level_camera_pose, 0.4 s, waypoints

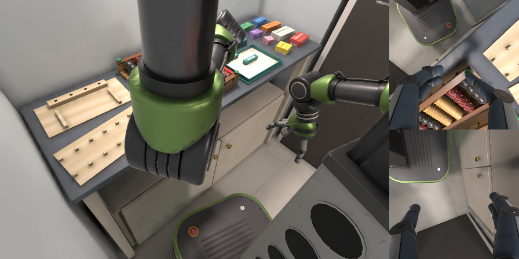R 349 625 491, -11 98 18, -50 -21 84, 126, tips 0 -75 146, 12 74 147, -12 74 147. L 6 470 516, -2 100 0, -100 -2 7, 43, tips 0 31 145, 12 -29 147, -12 -30 146. Base. Camera 1350, 4 76 65, 100 -5 0
R587656373489598518450479584126t500500500i500500500m500500500 L501618379498600500400498507043t500500500i500500500m500500500 B500500500

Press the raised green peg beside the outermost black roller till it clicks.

L506603379500600500400500508050t500504502i500496500m500497500 B499500500
